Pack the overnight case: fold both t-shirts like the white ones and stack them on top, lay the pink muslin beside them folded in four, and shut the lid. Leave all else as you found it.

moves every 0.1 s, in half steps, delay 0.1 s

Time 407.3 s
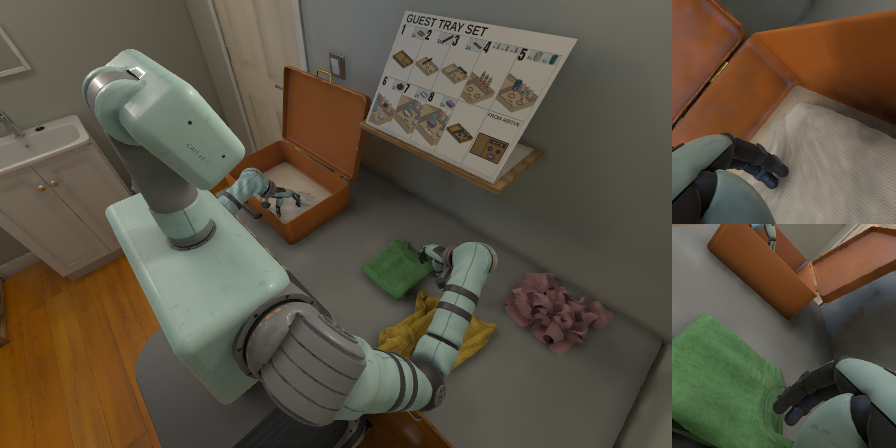C546 R554682380496599510460489591039t512514605i518565605m503566605e530658297 L442695461500600501420501440069t512502604i518419605m504420605e378663392

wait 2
L497510497
hold
L499510499m500501501
L497510500
hold
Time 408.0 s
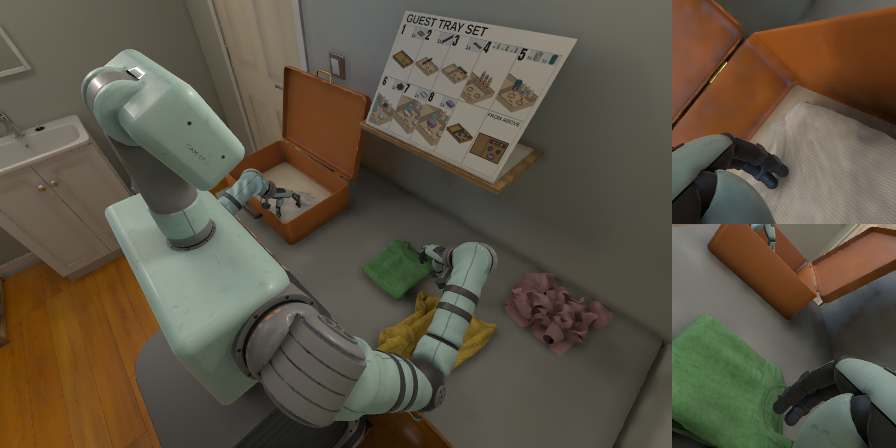C546 R554682380496599510460489591039t512514605i518565605m503566605e530658297 L442695461501600501420501440069t512502604i518419605m504420605e378663392

Lm500500502
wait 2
L500510503
L503510505496502502500
L506510508496504502500
L508512512496506504500m499497501
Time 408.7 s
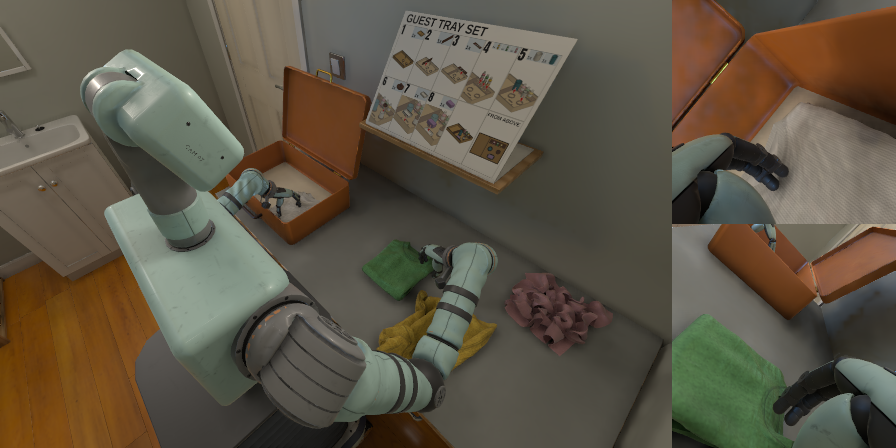C546 R554682380496599510460489591039t512514605i518565605m503566605e530658297 L443695462501600501419502441068t512502604i518419605m504423605e378663392

L511512515496506504500m499495501
L511510515m499491501
L511510515496504502500m499489502
L511510515497506503500m499487501
L511512515497506503500m499485501
